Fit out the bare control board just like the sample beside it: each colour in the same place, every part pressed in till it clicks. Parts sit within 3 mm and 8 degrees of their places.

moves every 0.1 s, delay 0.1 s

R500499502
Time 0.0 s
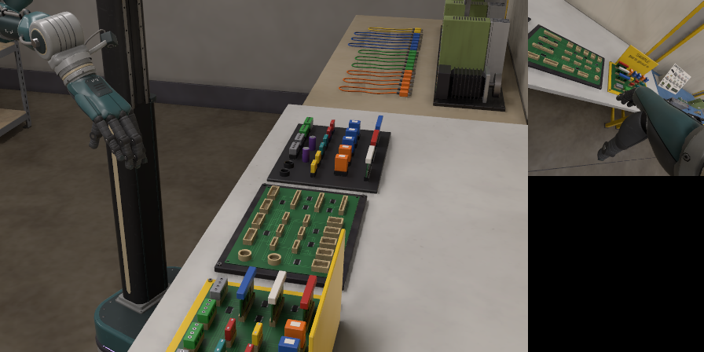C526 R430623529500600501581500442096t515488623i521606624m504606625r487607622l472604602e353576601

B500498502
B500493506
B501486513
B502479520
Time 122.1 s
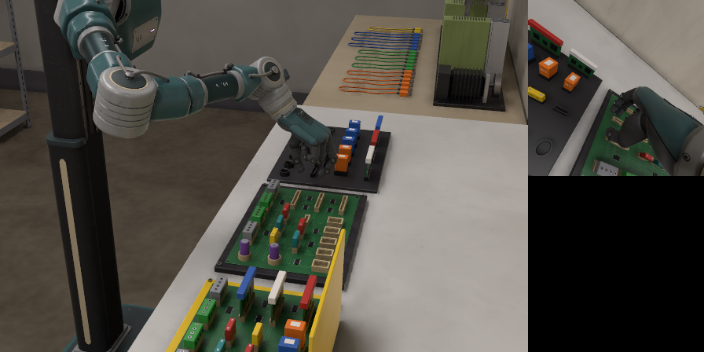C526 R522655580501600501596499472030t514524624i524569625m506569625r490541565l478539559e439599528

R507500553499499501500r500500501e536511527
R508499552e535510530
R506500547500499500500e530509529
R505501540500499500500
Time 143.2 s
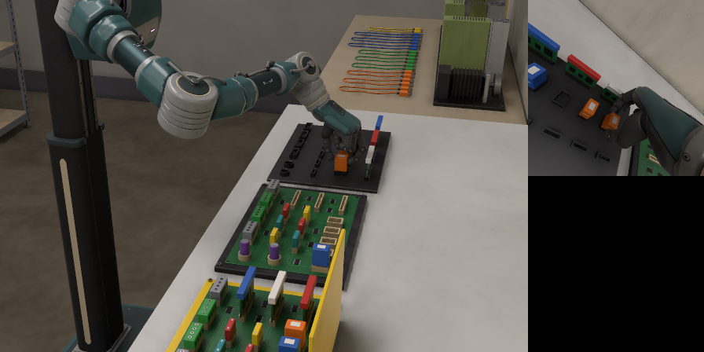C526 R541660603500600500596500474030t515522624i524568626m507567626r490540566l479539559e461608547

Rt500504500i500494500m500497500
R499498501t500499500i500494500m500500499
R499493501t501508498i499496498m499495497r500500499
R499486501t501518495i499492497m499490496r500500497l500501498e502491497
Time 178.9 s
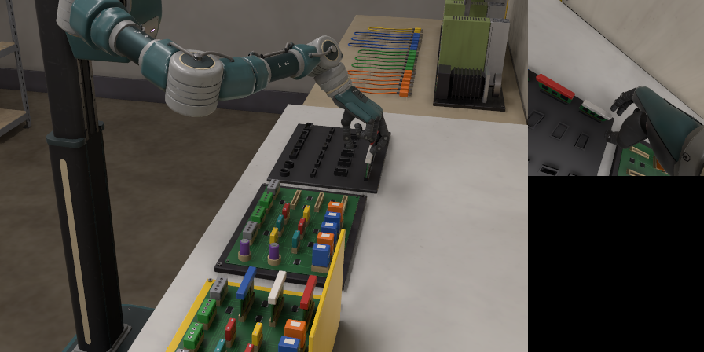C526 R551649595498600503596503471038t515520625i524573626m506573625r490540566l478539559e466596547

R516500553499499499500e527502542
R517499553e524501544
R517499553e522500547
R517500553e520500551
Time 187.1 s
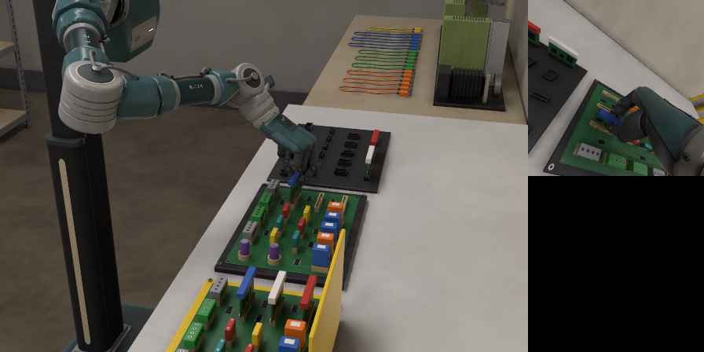C526 R514655566505600501594495466002t516536624i523553626m507553624r490543556l478542551e425595521

R500497501t501520492m499491496
R498491502
R498490502
R499493501t502521491
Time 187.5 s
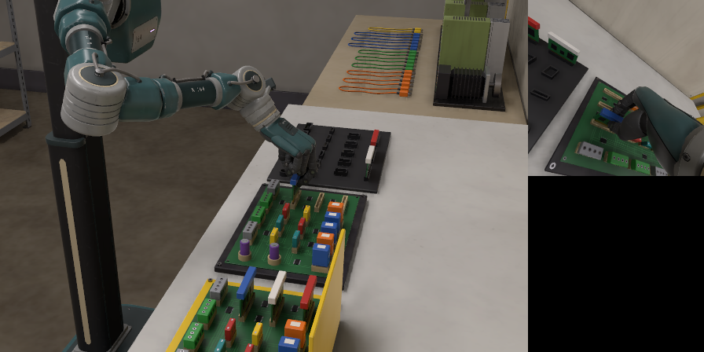C526 R514656566505600501594496465000t516539624i524551625m507552624r490543556l478542551e425595521

hold
hold
hold
R499495502
R499492502
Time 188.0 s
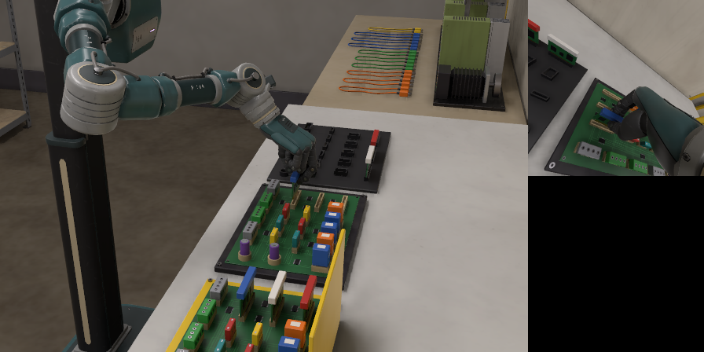C526 R514654566505600501594496465000t516539624i524551625m507552624r490543556l478542551e425595521

R499491501
R499492501
hold
hold
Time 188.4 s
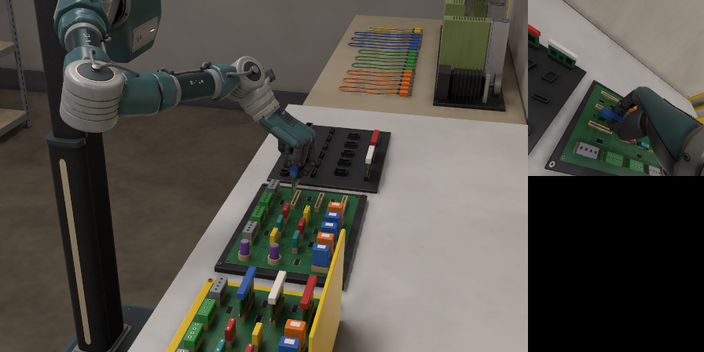C526 R514651566505600501594496465000t516539624i524551625m507552624r490543556l478542551e425594521

hold
hold
R500499502496501498500
R501499503493502495500
R501499505491503494500
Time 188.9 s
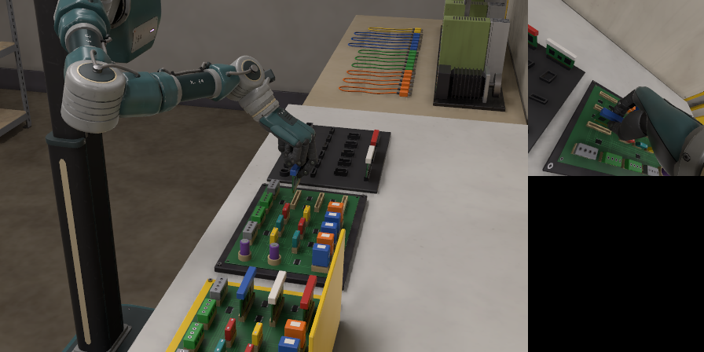C526 R514651566507600497593493464000t516539624i524551625m507552624r490543556l478542551e425594521

R500499504491504494500e509504504
R500499504491504494500
R501499503492503495500
R500501502495502497500
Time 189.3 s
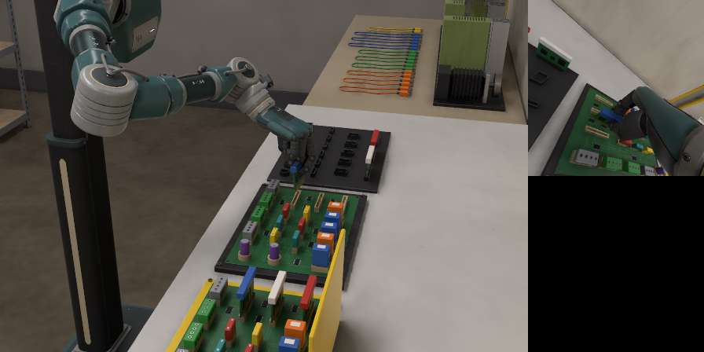C526 R515651567515598484590480461000t516539624i524551625m507552624r490543556l478542551e429596523

R499502502
R499502501499500500500
R499503501
R499503501
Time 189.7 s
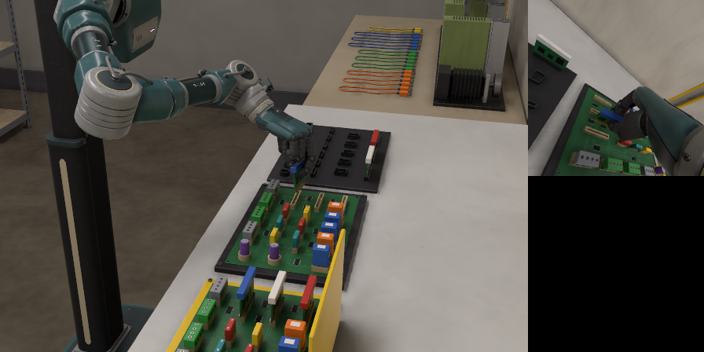C526 R515651567517597480589477461000t516539624i524551625m507552624r490543556l478542551e430598524

R500503501
hold
R499500502
Rm498491495
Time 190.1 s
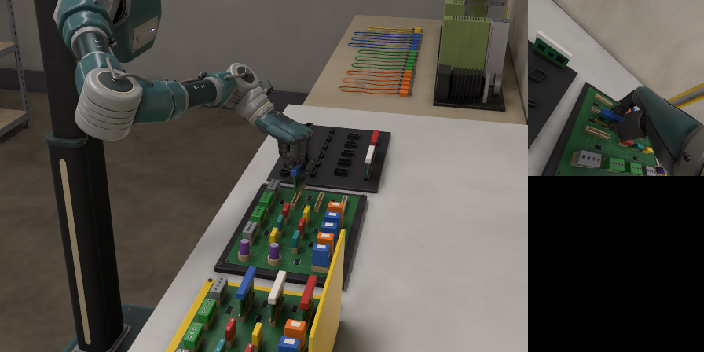C526 R515653567516597480589477461000t516539624i524551625m507552624r490543556l478542551e430599524

hold
hold
R499503500498501498500
R498507499497501497500
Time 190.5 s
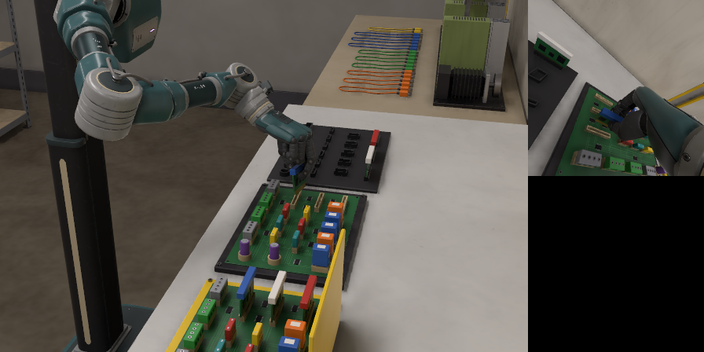C526 R515653567517597480589477461000t516539624i524551625m505552624r490543556l478542551e430599524

R497510500498501498500
R498510501
R499506502
hold
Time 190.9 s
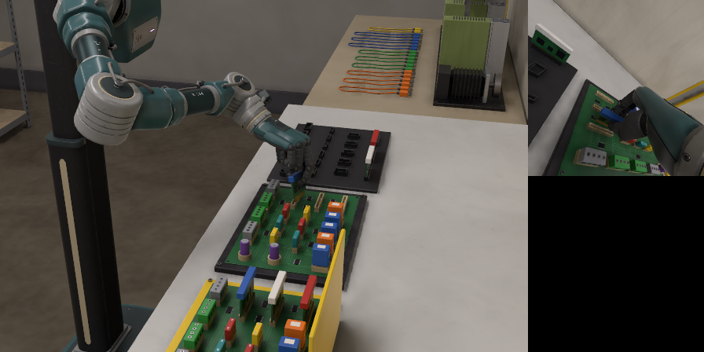C526 R515657566519596478588474460000t516539624i524551625m505552624r490543556l478542551e430601525

R499495501
R499490501
R500490501
R500493502
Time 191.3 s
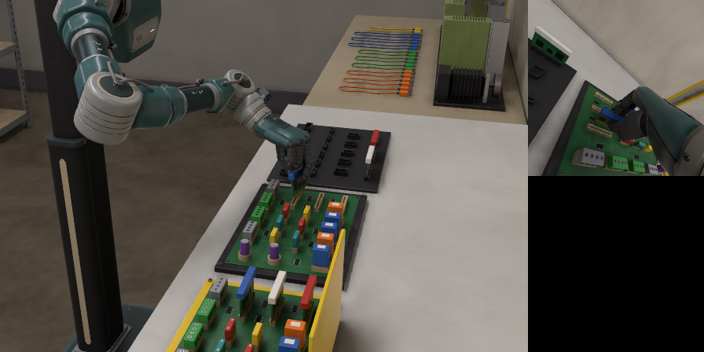C526 R515655566519596478588473460000t516539624i524551625m505552624r490543556l478542551e430601524

hold
R499498501
hold
hold
R500500501t502516494i497490496m500493496
